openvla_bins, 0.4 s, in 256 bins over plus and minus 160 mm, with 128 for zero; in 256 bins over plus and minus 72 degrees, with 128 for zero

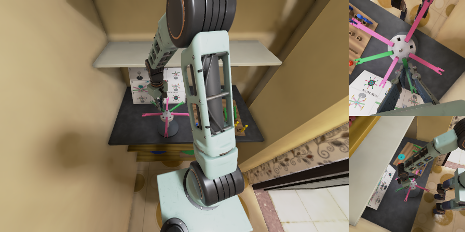R -89 -57 752, 0 60 80, -70 57 -43, 11. Camera 753, 0 -60 -80

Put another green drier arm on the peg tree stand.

128 129 129 128 128 128 13
